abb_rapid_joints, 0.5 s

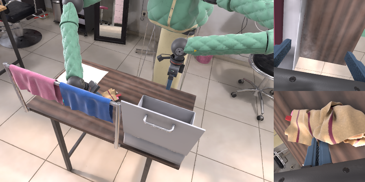R joints 77 18 -109 68 121 -84 -36, 760 -17 803, -62 13 -78, 76 -15 -63, 3. L joints 99 66 -120 134 77 -72 -5, 536 302 972, 0 0 -100, -96 -28 0, 110. Torso joints 780. Camera 1330 587 1653, -62 -38 -69, -60 80 10
T_ROB_R: MoveAbsJ [76.7,18.1,-109.4,67.7,121.0,-83.8,-36.1], vmax, fine, tool0;
T_ROB_R: g_MoveTo 3.1;
T_ROB_L: MoveAbsJ [98.6,66.3,-119.6,133.6,76.5,-71.9,-4.9], vmax, fine, tool0;
T_ROB_L: g_MoveTo 109.9;
Set_torso [780.4];

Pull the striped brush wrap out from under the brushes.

T_ROB_R: MoveAbsJ [77.0,16.7,-109.4,65.5,119.6,-85.5,-39.0], vmax, fine, tool0;
T_ROB_R: g_MoveTo 3.9;
T_ROB_L: g_MoveTo 110.0;
